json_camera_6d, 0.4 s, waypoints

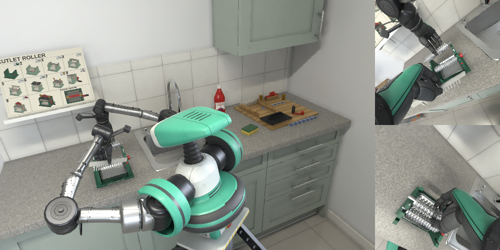R -416 110 1413, 25 97 5, -35 4 94, 27, tips 15 25 124, 21 68 125, 4 68 126, -13 68 121, -28 64 110. L -350 157 1237, 7 88 47, 50 37 -78, 0, tips 15 -41 124, 21 -55 125, 3 -53 126, -12 -50 122, -27 -50 109. Base. Camera 1805, -7 -88 -47
{"right": {"position": [-0.416, 0.110, 1.413], "rotation": [-0.904, 0.250, -0.346, -0.347, 0.042, 0.937], "gripper": 0.027, "thumb": [0.015, 0.025, 0.124], "index": [0.021, 0.068, 0.125], "middle": [0.004, 0.068, 0.126], "ring": [-0.013, 0.068, 0.121], "little": [-0.028, 0.064, 0.110]}, "left": {"position": [-0.350, 0.157, 1.237], "rotation": [0.861, -0.290, 0.417, 0.503, 0.375, -0.778], "gripper": 0.000, "thumb": [0.015, -0.041, 0.124], "index": [0.021, -0.055, 0.125], "middle": [0.003, -0.053, 0.126], "ring": [-0.012, -0.050, 0.122], "little": [-0.027, -0.050, 0.109]}, "base": [0.000, 0.000, 0.000]}

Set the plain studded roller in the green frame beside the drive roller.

{"right": {"position": [-0.416, 0.118, 1.420], "rotation": [-0.921, 0.237, -0.309, -0.306, 0.050, 0.951], "gripper": 0.013, "thumb": [0.015, 0.049, 0.117], "index": [0.020, 0.054, 0.122], "middle": [0.004, 0.061, 0.123], "ring": [-0.012, 0.063, 0.120], "little": [-0.028, 0.064, 0.110]}, "left": {"position": [-0.349, 0.156, 1.237], "rotation": [0.861, -0.290, 0.417, 0.503, 0.375, -0.778], "gripper": 0.000, "thumb": [0.014, -0.064, 0.113], "index": [0.020, -0.041, 0.119], "middle": [0.004, -0.048, 0.123], "ring": [-0.012, -0.047, 0.120], "little": [-0.028, -0.050, 0.110]}, "base": [0.000, 0.000, 0.000]}
